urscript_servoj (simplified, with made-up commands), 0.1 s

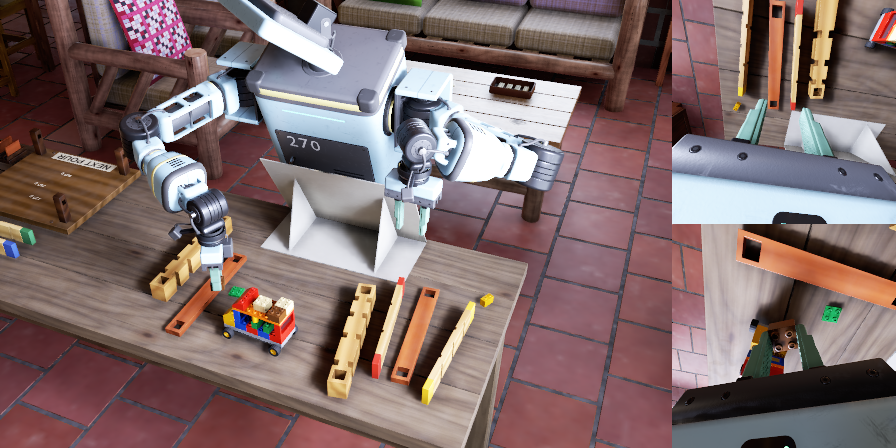R joints 109 25 -98 92 86 -81 -50, 511 -97 122, 1 -1 -100, -88 -47 -1, 31. L joints 109 70 -63 122 103 -110 51, 382 337 313, 0 -1 -100, -6 -100 1, 43. Torso joints 444. Base. Camera 1618 722 1244, -74 -34 -58, -40 92 -2
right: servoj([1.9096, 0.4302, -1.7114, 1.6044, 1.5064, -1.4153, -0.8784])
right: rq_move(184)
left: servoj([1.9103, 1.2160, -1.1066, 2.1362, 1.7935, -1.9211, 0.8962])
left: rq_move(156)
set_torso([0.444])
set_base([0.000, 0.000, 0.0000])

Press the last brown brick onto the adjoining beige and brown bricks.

right: servoj([1.9441, 0.3862, -1.6799, 1.5809, 1.5417, -1.4573, -1.0302])
right: rq_move(254)
set_base([0.000, 0.000, 0.0001])
